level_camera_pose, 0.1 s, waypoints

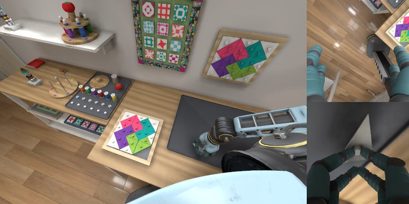R 238 632 190, -10 99 -3, 31 1 -95, 7, tips 19 -12 130, 19 12 131, -19 6 130, -19 -5 131. L -515 132 175, 0 100 0, 93 0 36, 112, tips 19 66 131, 19 -66 131, -19 -66 131, -19 66 131. Base. Head -21 52. Camera 684, 0 79 61, 100 0 0
R559658298490599497531501405007t500500500i500500500m500500500r500500500 L371533294500600500593500536112t500500500i500500500m500500500r500500500 B500500500 E500500

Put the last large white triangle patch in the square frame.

R536651295491599495553500415000t500507497i500488495m500489494r500513494 E502499
